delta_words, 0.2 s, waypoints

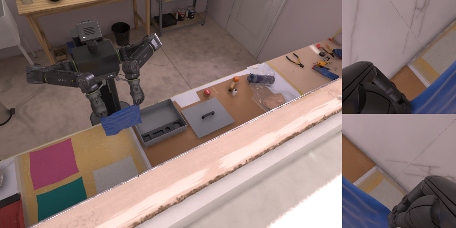R -286 916 604, 5 100 3, 52 0 -86, 0, tips 13 37 105, 18 41 105, 7 43 108, -10 38 102, -24 40 92. L -134 916 683, -5 100 -2, -41 0 91, 0, tips 13 -33 105, 18 -38 104, 5 -40 106, -11 -38 102, -24 -40 92. Base. Camera 1248, 6 83 56, 100 -7 0

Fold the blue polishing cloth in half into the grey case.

R right 1 up 1 away 1 tipaway 0t503526488i499487493m498489494r500501500l500500500 L right 1 away 1 tipaway 0t502475489i498510495m499508496r500500500l500500500 B505557501
